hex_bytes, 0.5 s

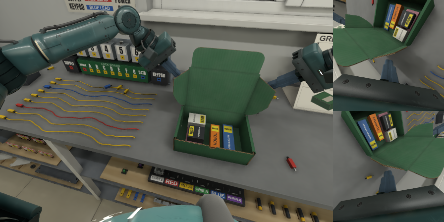R 317 253 388, -51 75 42, -71 -64 28, 0. L 33 253 460, 65 75 9, -76 65 8, 0. Base. Head 15 43. Camera 448, 0 68 73, 100 0 0

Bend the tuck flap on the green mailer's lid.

70A9557B77F68317CEFFF800800800800800800FFF800800800800800
